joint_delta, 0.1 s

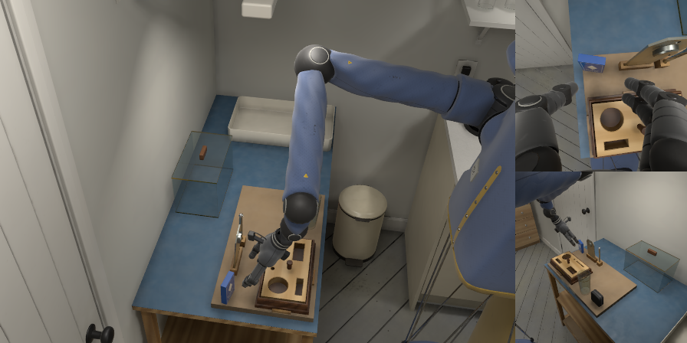R joints 102 1 -117 104 -71 -19 -70, 747 125 166, 44 -8 -89, -14 -99 2, 79, tips 0 -51 177, 15 50 178, -15 50 178. Torso joints 807. Base. Camera 577 1145 1463, 12 -75 -66, -99 -17 2

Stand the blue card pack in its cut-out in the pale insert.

R500469486477490470545501t500500500i500500500m500500500 T501 B500500500
